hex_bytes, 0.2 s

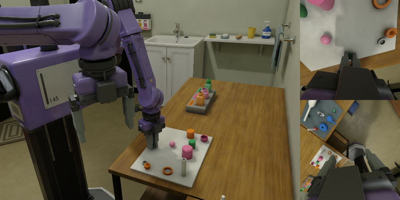R -102 266 433, 0 100 0, -89 0 -46, 94. L -10 570 790, 0 100 0, -82 0 -57, 14. Base. Camera 595, -1 43 90, 100 3 0

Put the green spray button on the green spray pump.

8008008008008008000007C9768724800800800FFF800800800
